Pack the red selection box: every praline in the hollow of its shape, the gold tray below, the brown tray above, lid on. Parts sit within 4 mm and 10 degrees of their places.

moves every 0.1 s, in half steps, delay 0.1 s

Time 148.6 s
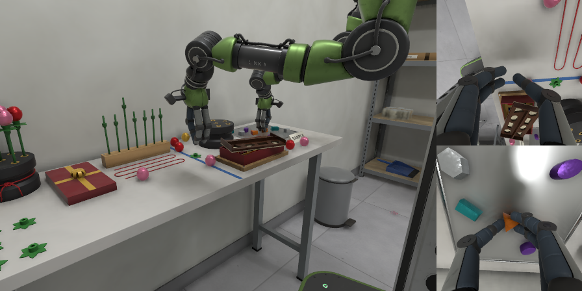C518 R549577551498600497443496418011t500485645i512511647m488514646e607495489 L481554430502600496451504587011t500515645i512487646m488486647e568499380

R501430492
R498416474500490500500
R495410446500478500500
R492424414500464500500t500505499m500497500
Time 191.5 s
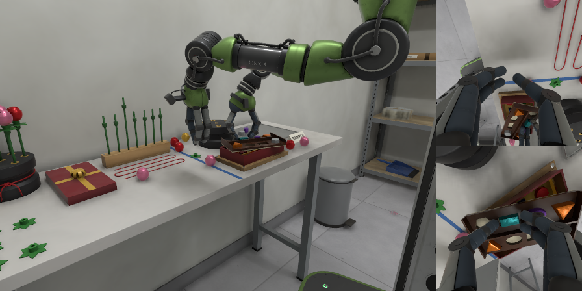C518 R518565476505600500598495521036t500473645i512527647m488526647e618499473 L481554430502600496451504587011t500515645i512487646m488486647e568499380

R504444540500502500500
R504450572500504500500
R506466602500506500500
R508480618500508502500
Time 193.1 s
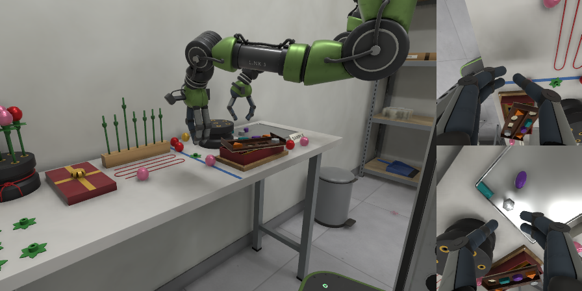C518 R522564538504600499599496510037t500472645i512526647m488526647e606495489 L481554430502600496451504587011t500515645i512487646m488486647e568499380

R502536502
R502518500
hold
hold
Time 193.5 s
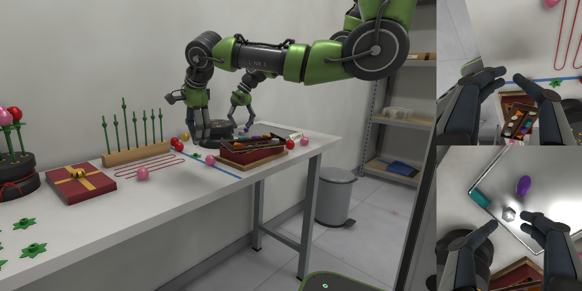C518 R522572540504600500599496509037t500472645i512526647m488526647e604494491 L481554430502600496451504587011t500515645i512487646m488486647e568499380

hold
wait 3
R500506498502500500500t500504500i500496500m500495500
R500514498
R500522498t500504500i500496500m500496500
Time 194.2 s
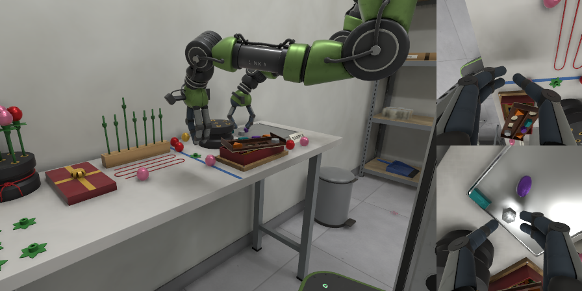C518 R522574540504600501599496509032t500475645i512524647m488523647e604494491 L481554430502600496451504587011t500515645i512487646m488486647e568499380

R502526498
R502524500t500505499i500496499m500496499
R502520500t500501500i500499500m500498500
Rm500501500
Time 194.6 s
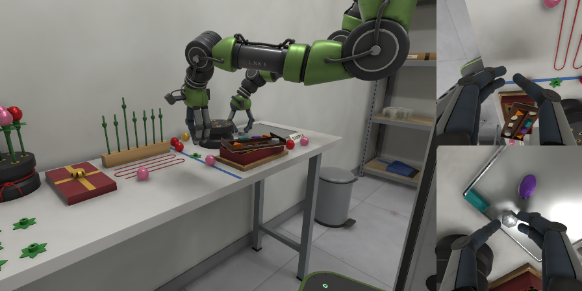C518 R522578540504600501599495510025t500478645i512521646m488520646e603493492 L481554430502600496451504587011t500515645i512487646m488486647e568499380

Ri500501500m500502500
R502500498i500501500
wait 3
Rt500503500i500496500m500496500
Rt500504500
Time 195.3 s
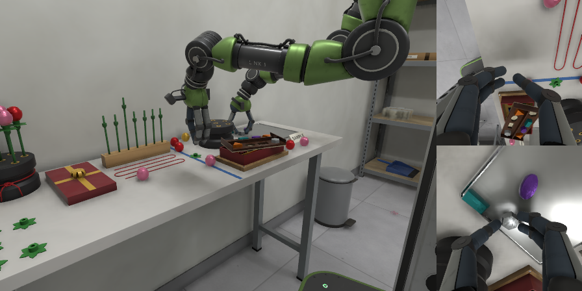C518 R522579540504600501599496509027t500478645i512521646m488522646e603493492 L481554430502600496451504587011t500515645i512487646m488486647e568499380

Ri500496500m500496500
Rt500499500i500501500m500499500
Rt500502499i500498499m500498499
Rt500505499i500496499m500496499
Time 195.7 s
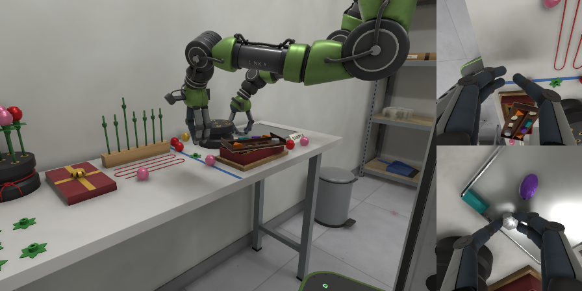C518 R522579540504600501599496509023t500479645i512519647m488519647e603493492 L481554430502600496451504587011t500515645i512487646m488486647e568499380

R502496500
R502482500t500505499
R502464500i500496499m500496499
R502438498
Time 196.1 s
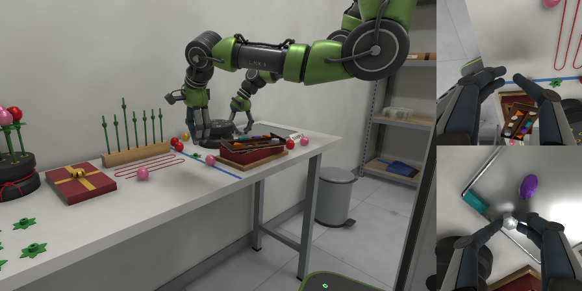C518 R522578540504600501599496510021t500481645i512518646m488519646e603493492 L481554430502600496451504587011t500515645i512487646m488486647e568499380

R501416496
R498394482500494500500t500505499m500496499
R493386463500484500500
R486404427500470500500
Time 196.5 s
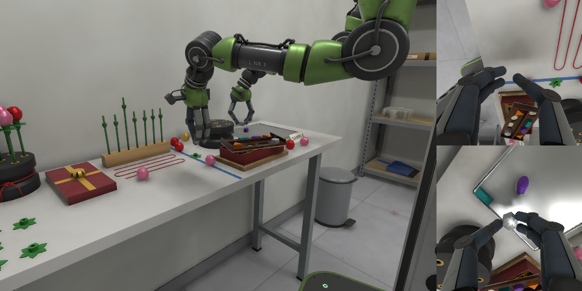C518 R522565539504600501599496510020t500481645i512518646m488518646e606495490 L481554430502600496451504587011t500515645i512487646m488486647e568499380

R482434398500456500500
R478466374498446500500
R475486366498442500500
R473496362498440500500
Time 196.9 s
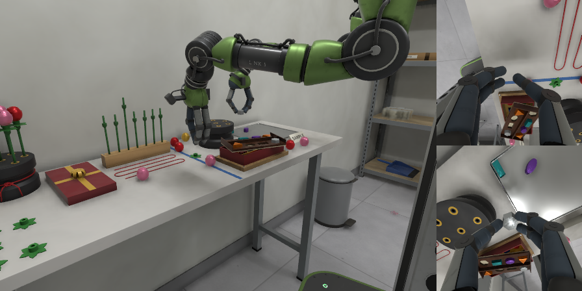C518 R519552524504600502595496532020t500481645i512518646m488518646e608496485 L481554430502600496451504587011t500515645i512487646m488486647e568499380

R475500362498440500500
R474500360498440500500
R475500362498442500500
R475502364498442500500
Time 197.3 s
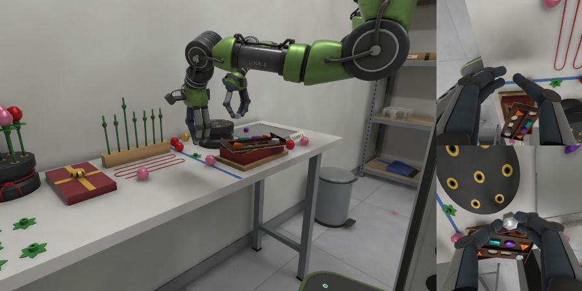C518 R513552501503600503577496563020t500481645i512518646m488518646e607496481 L481554430502600496451504587011t500515645i512487646m488486647e568499380

R476510370500444500500
R481530390500452500500
R486548413498462498500
R493554448498478498500
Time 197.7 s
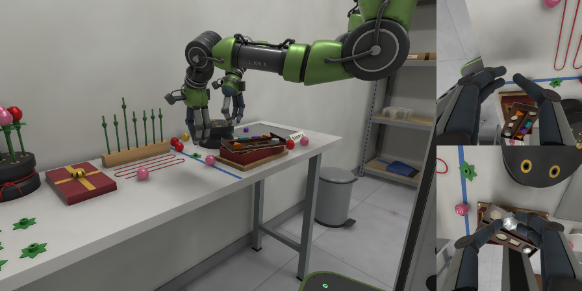C518 R508555477502600504550495587020t500481645i512518646m488518646e601495476 L481554430502600496451504587011t500515645i512487646m488486647e568499380

R496546474498488500500
R501528492
hold
hold
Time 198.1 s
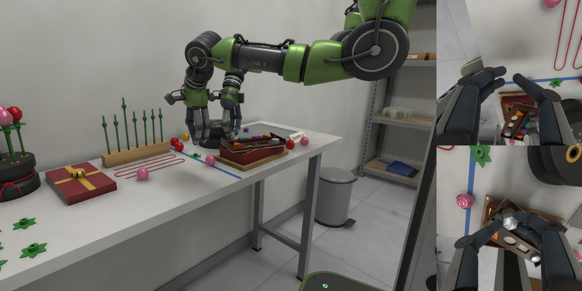C518 R507562472502600504543496590020t500481645i512518646m488518646e599494476 L481554430502600496451504587011t500515645i512487646m488486647e568499380

hold
hold
hold
hold
R500510500500500502500
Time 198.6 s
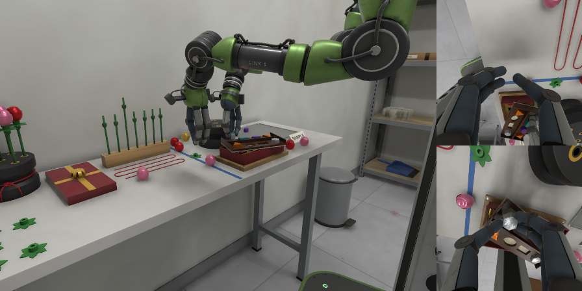C518 R507562472502600503543496590020t500481645i512518646m488518646e599494476 L481554430502600497451504587011t500515645i512487646m488486647e568499380

R500518500
R500522500503498504500
R502516500
hold
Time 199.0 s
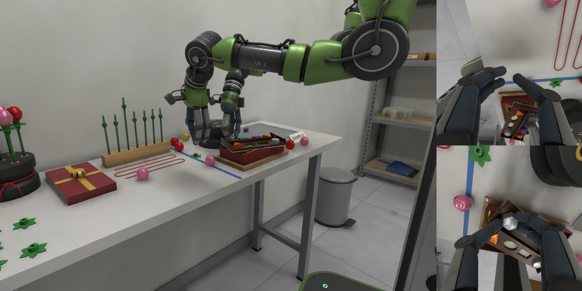C518 R507565472501600504542496591020t500481645i512518646m488518646e599494476 L481554430502600497451504587011t500515645i512487646m488486647e568499380

R502504500500500500500
R502500500
hold
hold
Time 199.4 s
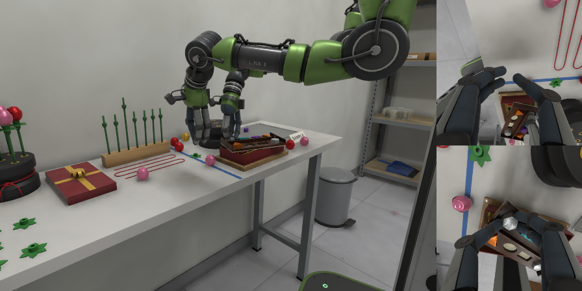C518 R507566472500600504542496591020t500481645i512518646m488518647e599494476 L481554430502600496451504587011t500515645i512487646m488486647e568499380

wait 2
Rt500502499i500498499m500498499
Rt500501500i500499500m500499500
Rt500498500i500502500m500502500
Rt500498500i500503500m500503500
Rt500498500i500502500m500502500
hold
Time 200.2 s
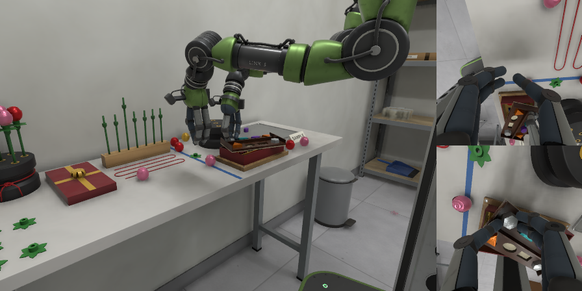C518 R507566472500600504542496591024t500479645i512520646m488521647e599494476 L481554430502600497451504587011t500515645i512487646m488486647e568499380

R502492500
R502476500
R504458501500494500500t500499500
R506444501500486500500
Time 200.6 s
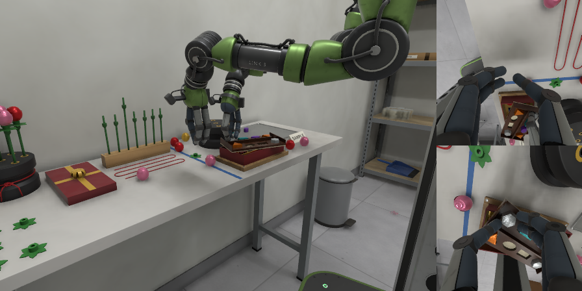C518 R507564472501600504542496591025t500479646i512521647m488521647e599494476 L481554430502600497451504587011t500515645i512487646m488486647e568499380

R512444502498468498500
R517458504497448496500
R521474507497432496500
R521488507497424496500
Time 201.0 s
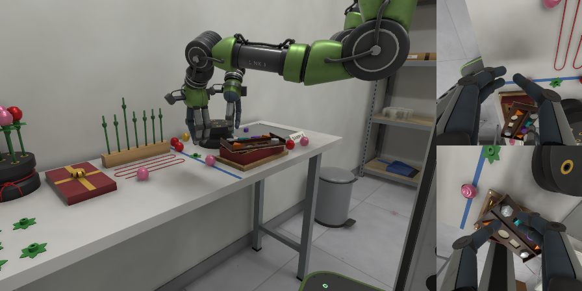C518 R509555472500600504517496599026t500478646i512521647m488521647e597494477 L481554430502600497451504587011t500515645i512487646m488486647e568499380

R523496507497422496500
R525498507497422496500
R525498507498424502500
R527498508502428514500
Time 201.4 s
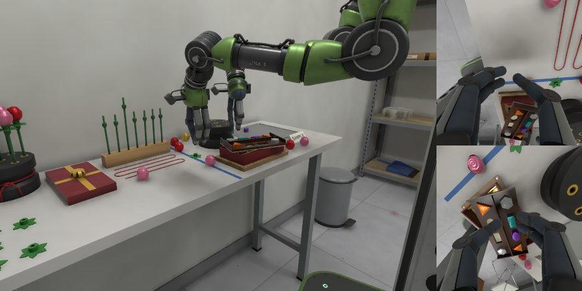C518 R512555473500600503476498597026t500478646i512521647m488521647e594492477 L481554430502600496451504587011t500515645i512487646m488486647e568499380

R529500506506432525500
R531500508511434535500
R531500506515434538500
R529498506517432536500
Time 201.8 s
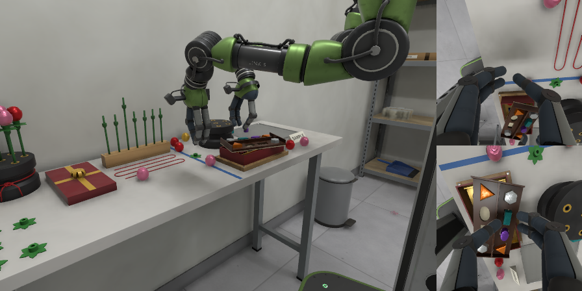C518 R516555475484599504440487579026t500478646i512521647m488521647e599494476 L481554430502600497451504587011t500515645i512487646m488486647e568499380

R527498504521430531500
R523500505522428525500
R523500505523428521500
R521500505524426515500
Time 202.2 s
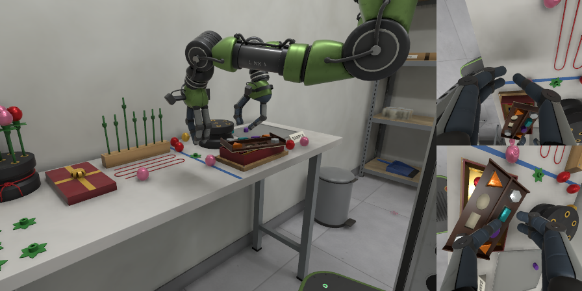C518 R520555476464593504418466546026t500478646i512521647m488521647e611497474 L481554430502600497451504587011t500515645i512487646m488486647e568499380

R521500505526426511500
R521500505525426505500
R519498505524426501500
R519498505525424494500
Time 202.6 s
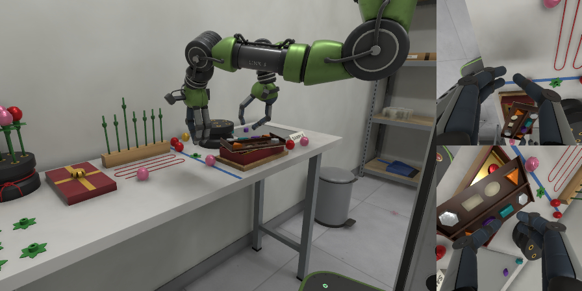C518 R523555476458591500409458501026t500478646i512521647m488521647e617498473 L481554430502600497451504587011t500515645i512487646m488486647e568499380

R517498506525424490500
R519498505524426485500
R519498505524428481500
R519498505521428477500
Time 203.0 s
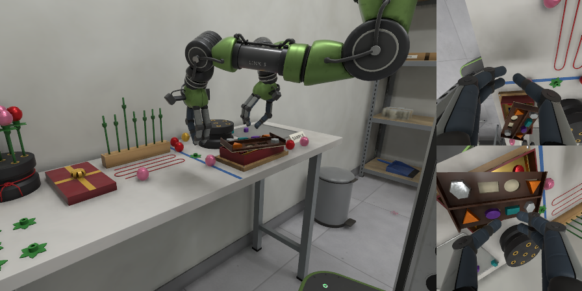C518 R526555478465593496417466456026t500478646i512521647m488521647e618499472 L481554430502600496451504587011t500515645i512487646m488486647e568499380

R519498505518428473500
R521498507516430468500
R521498507513432464500
R523500507509432462500
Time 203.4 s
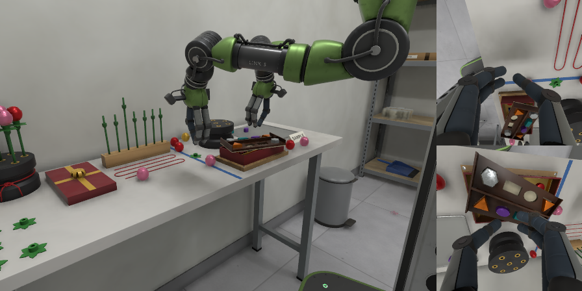C518 R530555479483598494440485422026t500478646i512521647m488521647e616498472 L481554430502600496451504587011t500515645i512487646m488486647e568499380

R523498507504430469500
R525500507501426482500
R525498507499424496500
R527500508496422503500
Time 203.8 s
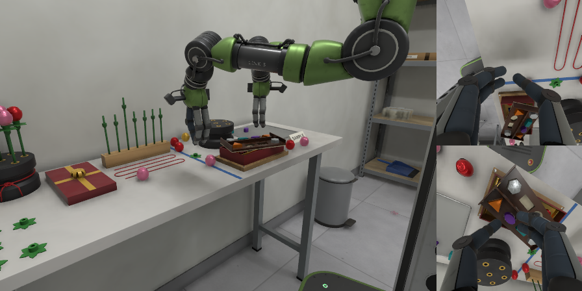C518 R534555480502600494476495403026t500478646i512521647m488521647e614498471 L481554430502600497451504587011t500515645i512487646m488486647e568499380

R525502507497424505500
R523506507497430505500
R517512506497444505500
R513518504497460505500
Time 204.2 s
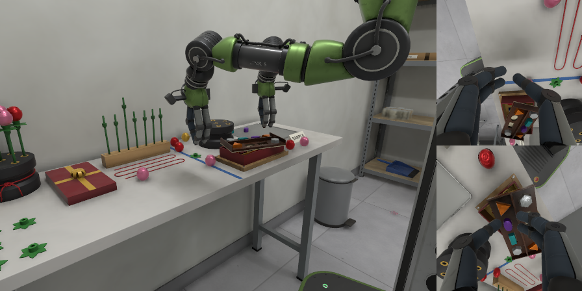C518 R538556481503600493520492402026t500478646i512521647m488521647e625499472 L482554430502600497451504587011t500515645i512487646m488486647e568499380

R508520503499478504500
R506512499500490502500
hold
hold
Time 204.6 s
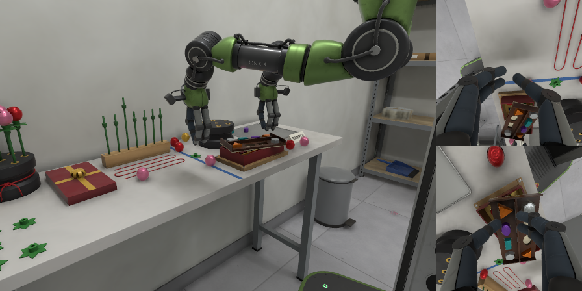C518 R539559481503600493533492406026t500478646i512521647m488521647e630499472 L481554430502600496451504587011t500515645i512487646m488486647e567499380

hold
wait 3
R489502491t500505500i500495500m500495500
R475506479
R459510467t500505500i500495500m500495500
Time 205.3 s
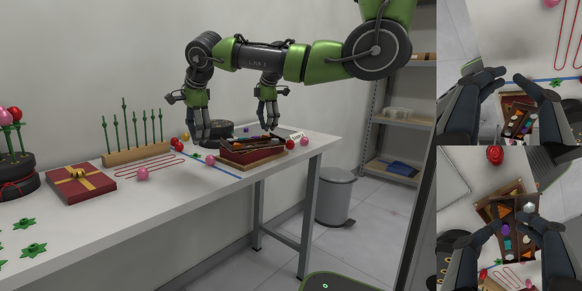C518 R538559481503600493533492406022t500480646i512519647m488519647e629499472 L481554430502600496451504587011t500515645i512487646m488486647e568499380

R450514461t500502499i500498499m500498499
R446516457t500505498i500496499m500496499
R450518461t500501500i500499500m500499500
R468520472t500504499i500497499m500497499
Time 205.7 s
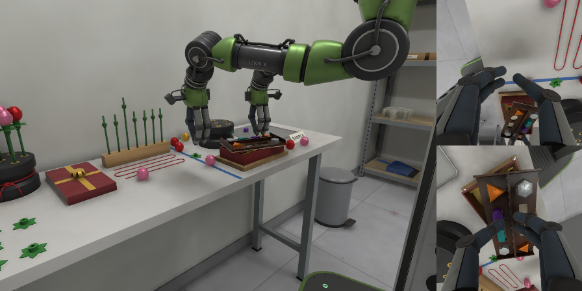C518 R529561474503600493533492406012t500485644i512514646m488515646e621499472 L481554430502600496451504587011t500515645i512487646m488486647e568499380

R484524486t500503499
R497524496t500498501i500501501m500501501
R502522500t500500501i500500501m500499500
R502514500t500502500i500498500m500498500
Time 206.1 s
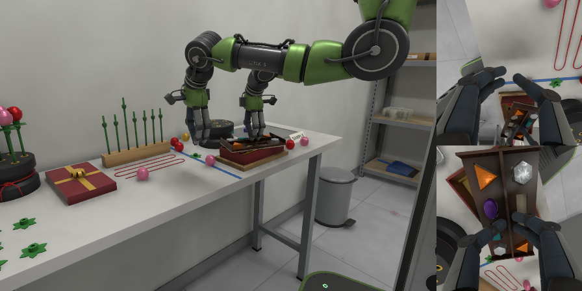C518 R526566471503600493533492406011t500486645i512514646m488514646e615498471 L481554430502600497451504587011t500515645i512487646m488486647e568499380

Rt500499500i500500501m500500501
Rt500498501i500501500m500501501
Rt500496501
Rt500496502i500501500
Rt500496502
Rt500496502
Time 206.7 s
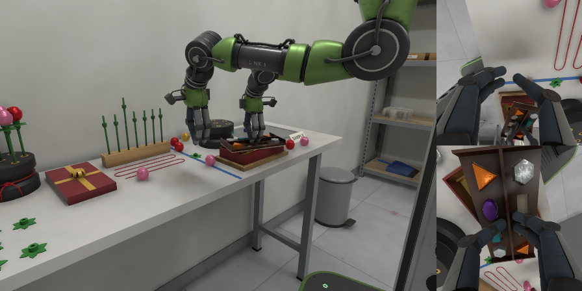C518 R526567471502600493533492406011t500486645i512514646m488514647e615498470 L481554430502600497451504587011t500515645i512487646m488486647e568499380

Rt500501501i500496500m500495500
Rt500503501i500495500
Rt500504501i500495500m500494500
Rt500505500i500495500m500494500
Rt500505500i500495500m500499500
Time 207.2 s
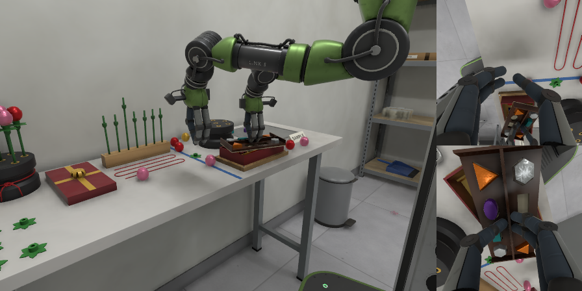C518 R526566472502600493533493406003t500490646i512510647m488510647e615498470 L481554430502600496451504587011t500515645i512487646m488486647e567499380

Rt500501500i500499500m500498499
Rt500506497i500495497m500493496
Rt500511494i500490495m500488495
Rt500515492i500488494m500486494
R504496499498496500500
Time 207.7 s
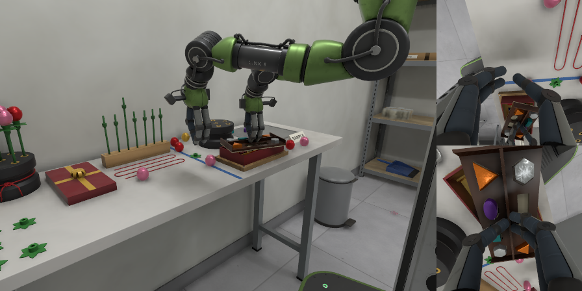C518 R526567471502600493533492406000t500492645i512508646m488508647e615498470 L481554430502600497451504587011t500515645i512487646m488486647e568499380

R504490499500492500500
R504490499500482500500
R502492500500472500500
R502496500500464500500
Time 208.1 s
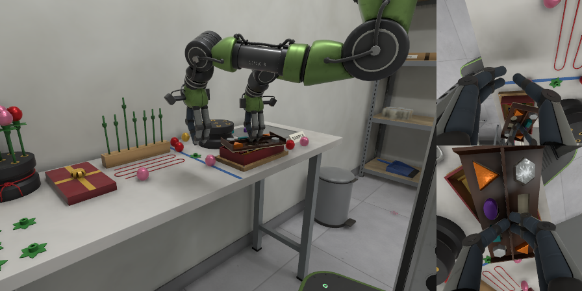C518 R526566471503600493537492408000t500492644i512508646m488508647e616498471 L481554430502600497451504587011t500515645i512487646m488486647e568499380

R502498502500460500500
R502498500500462500500
R502498500500466500500
R502500500500476500500
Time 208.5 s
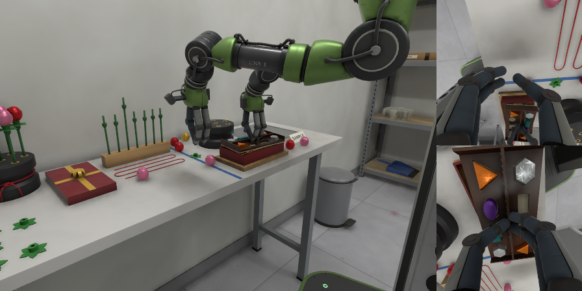C518 R526566471505600494559492420000t500492644i512508646m488508647e619499471 L481554430502600497451504587011t500515645i512487646m488486647e568499380

R502500502500486500500
R502500500
hold
hold
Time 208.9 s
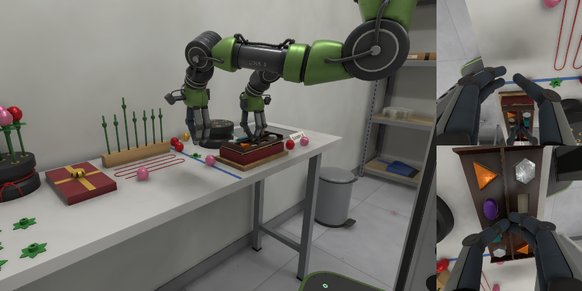C518 R526566472506600494566492425000t500492644i512508646m488508647e620499471 L481554430502600496451504587011t500515645i512487646m488486647e568499380

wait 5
R504498501498498500500
R504498501498498498500
R504496501
R502496500498500498500
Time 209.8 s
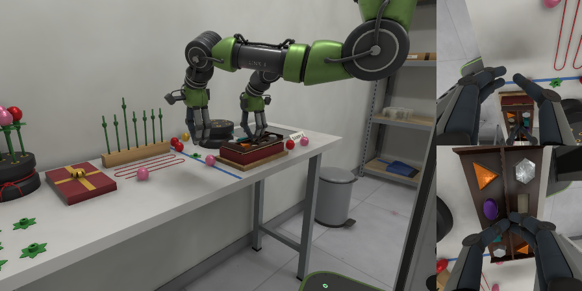C518 R526566472506600493566491426000t500492644i512508646m488508647e620499471 L481554430502600497451504587011t500515645i512487646m488486647e568499380

R502496500498500498500
R502500500497500496500
R502504500
R500504500499500496500
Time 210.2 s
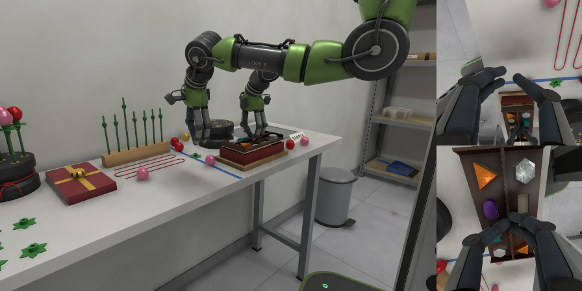C518 R526565472507599492566489426000t500492644i512508646m488508647e619499471 L481554430502600496451504587011t500515645i512487646m488486647e568499380

R496502501
R496500501
R496500501
hold
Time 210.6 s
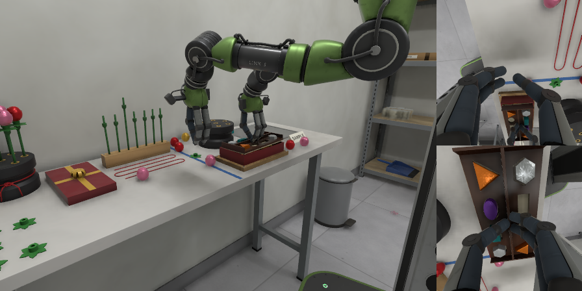C518 R526566472509599492566488426000t500492644i512508646m488508647e618498471 L481554430502600496451504587011t500515645i512487646m488486647e568499380

R500502500500500502500
R504504499501500504500
R504508499501500506500
R506508499503500508500
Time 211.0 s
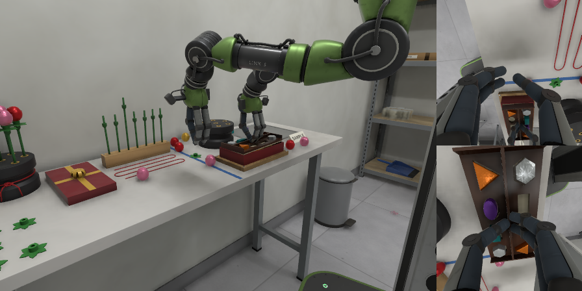C518 R525567472509599492566488426000t500492644i512508646m488508647e618498471 L481554430502600497451504587011t500515645i512487646m488486647e568499380

Rt500513494i500488495m500487494
R504502499
hold
hold
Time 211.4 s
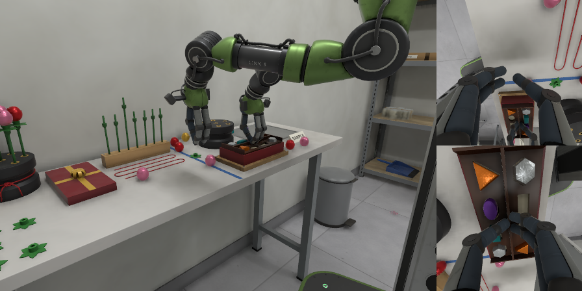C518 R526568472505600493566491426000t500492645i512508646m488508647e619499471 L481554430502600496451504587011t500515645i512487646m488486647e568499380

hold
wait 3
R502506500
R504514499
R504518499
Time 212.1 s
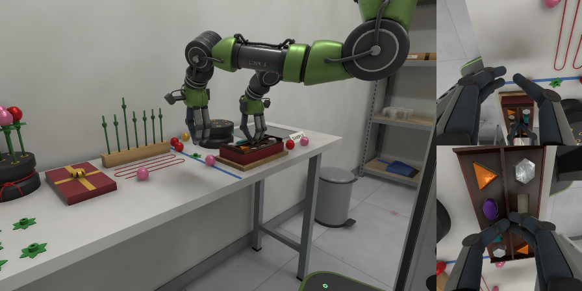C518 R526569472505600493566491426000t500492645i512508646m488508647e619499471 L481554430502600497451504587011t500515645i512487646m488486647e568499380

R502516500
R502512500
R502508500
R502504500
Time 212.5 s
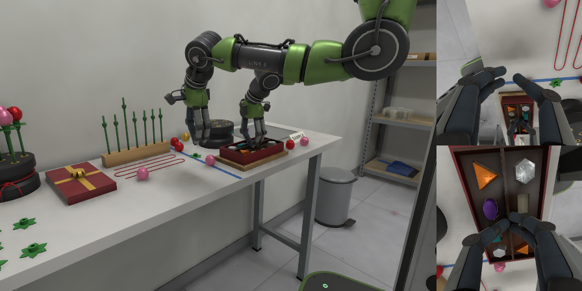C518 R526572472506600493566491426000t500492645i512508646m488508647e619499471 L481554430502600497451504587011t500515645i512487646m488486647e568499380

hold
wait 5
Rt500507497i500494497m500493497
Rt500501500i500499500m500499500
Rt500498500i500502500m500502500
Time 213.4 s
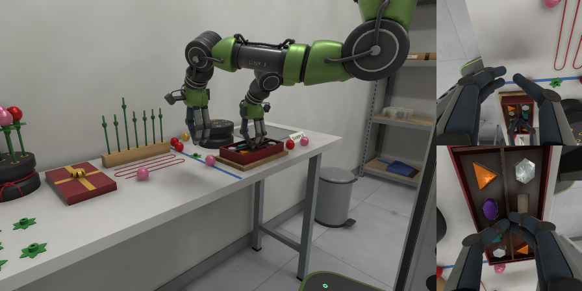C518 R526572472505600493566491426000t500492645i512508646m488508647e619499471 L481554430502600496451504587011t500515645i512487646m488486647e568499380

Rt500497500i500503500m500503500
R502500500t500496499i500504499m500504499
Ri500504500
Rt500497500m500504500
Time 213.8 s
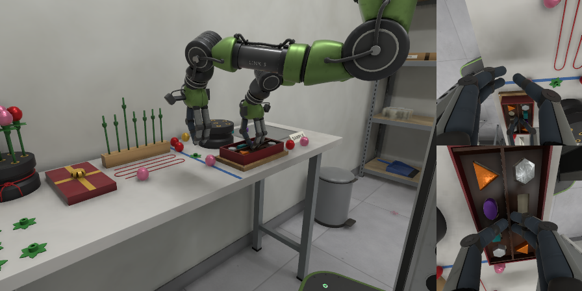C518 R526572472505600493566491426006t500488645i512512646m488511647e619499471 L481554430502600497451504587011t500515645i512487646m488486647e568499380

hold
R502490500
R502476500t500498501
R503464510500502502500
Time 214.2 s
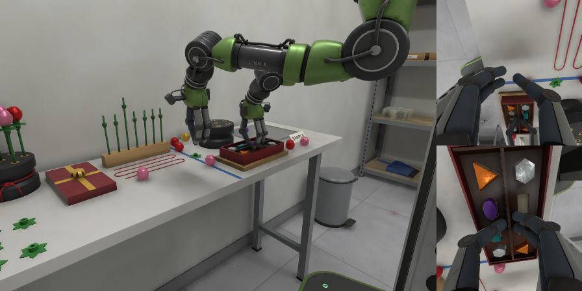C518 R526572472505600493566491426010t500487645i512514646m488514647e619499471 L481554430502600497451504587011t500515645i512487646m488486647e568499380

R504458528500510500500
R504464560502520500500
R503474592502532500500
R504486619504542499500
